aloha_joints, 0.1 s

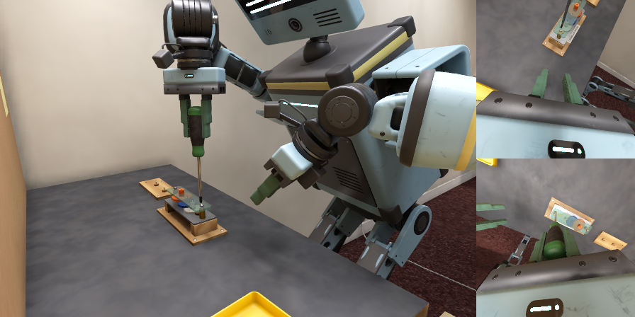R joints 146 -2 -95 73 -65 91 25, 486 76 228, 2 1 -100, 75 -66 1, 29. L joints 98 80 -64 139 -87 54 -3, 409 209 126, 32 -58 -75, -87 -49 1, 30. Torso joints 360. Base. Camera 658 641 322, -41 -88 -25, -91 42 -2
[1.716, 1.394, -1.119, 2.427, -1.521, 0.942, -0.051, 0.27, 2.545, -0.028, -1.658, 1.278, -1.133, 1.595, 0.442, 0.26, 0.360, 0.000, 0.000, 0.000]

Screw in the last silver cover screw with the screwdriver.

[1.716, 1.394, -1.119, 2.427, -1.521, 0.942, -0.050, 0.27, 2.503, -0.021, -1.600, 1.279, -1.183, 1.631, 0.003, 0.01, 0.360, 0.000, 0.000, 0.000]
